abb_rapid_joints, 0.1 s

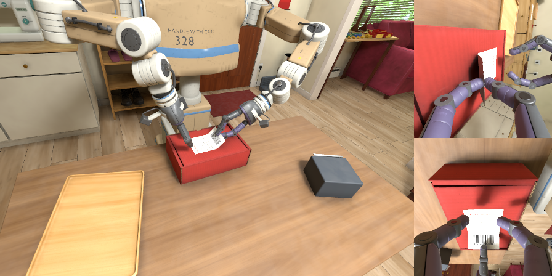R joints 96 34 -94 89 -70 16 -29, 441 -167 939, 0 38 -93, -100 3 1, 39, tips 0 -28 146, 0 28 146. L joints 87 20 -111 84 -14 19 -106, 438 -49 925, 1 -84 -54, 1 -54 84, 0, tips 0 9 146, 0 -6 146. Torso joints 493. Base. Camera 908 -340 1353, -68 36 -64, 39 92 9
T_ROB_R: MoveAbsJ [96.1,33.7,-93.6,89.2,-70.0,15.8,-29.4], vmax, fine, tool0;
T_ROB_R: g_MoveTo 39.5;
T_ROB_R: Set_thumb [0.0,-28.1,146.0];
T_ROB_R: Set_index [0.0,28.0,146.5];
T_ROB_L: MoveAbsJ [86.7,20.0,-110.6,84.0,-13.7,19.5,-105.9], vmax, fine, tool0;
T_ROB_L: g_MoveTo 0.0;
T_ROB_L: Set_thumb [0.0,8.7,146.2];
T_ROB_L: Set_index [0.0,-6.3,146.1];
Set_torso [493.4];
Set_base [0.0,0.0,0.0];

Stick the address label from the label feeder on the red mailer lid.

T_ROB_R: MoveAbsJ [93.3,30.8,-93.9,88.4,-67.6,12.9,-28.0], vmax, fine, tool0;
T_ROB_R: Set_thumb [0.0,-27.6,145.5];
T_ROB_R: Set_index [0.0,27.5,146.4];
T_ROB_L: MoveAbsJ [86.7,19.9,-110.5,84.0,-13.7,19.3,-105.9], vmax, fine, tool0;
T_ROB_L: g_MoveTo 12.8;
T_ROB_L: Set_thumb [0.0,16.7,146.2];
T_ROB_L: Set_index [0.0,-16.3,146.1];
